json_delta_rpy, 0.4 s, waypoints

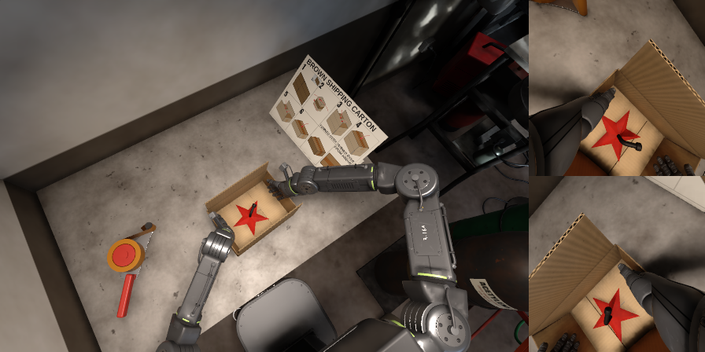R 543 -122 874, 5 90 -43, 34 -42 -84, 24, tips 47 87 62, 22 121 82, 3 127 87, -15 121 82, -34 104 71. L 531 -12 876, 24 -87 -43, -25 -48 84, 24, tips 47 -87 63, 22 -121 81, 3 -127 88, -15 -122 82, -34 -103 72. Base. Camera 353 81 1821, 25 -24 -94, -51 -86 8

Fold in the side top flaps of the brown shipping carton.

{"right": {"position": {"x": -3.7, "y": 19.2, "z": 36.1}, "rotation": {"roll": 7.6, "pitch": 0.6, "yaw": 2.1}, "grip": 0.32, "thumb": {"thumb_x": 0.1, "thumb_y": 0.2, "thumb_z": 0.1}, "index": {"index_x": 0.8, "index_y": 0.1, "index_z": -0.2}, "middle": {"middle_x": -1.8, "middle_y": 3.5, "middle_z": -4.5}, "ring": {"ring_x": -0.1, "ring_y": 0.0, "ring_z": -0.1}}, "left": {"position": {"x": 1.0, "y": -19.8, "z": 36.0}, "rotation": {"roll": -7.6, "pitch": -0.4, "yaw": -2.5}, "grip": 0.34, "thumb": {"thumb_x": 0.0, "thumb_y": 0.0, "thumb_z": -0.1}, "index": {"index_x": 0.0, "index_y": 0.7, "index_z": 0.6}, "middle": {"middle_x": -1.0, "middle_y": -8.0, "middle_z": -10.0}, "ring": {"ring_x": 0.0, "ring_y": -0.7, "ring_z": -0.6}, "little": {"little_x": 0.5, "little_y": -0.3, "little_z": 0.1}}, "base": {"forward": -0.2, "left": 0.1, "turn_left": 0.0}}
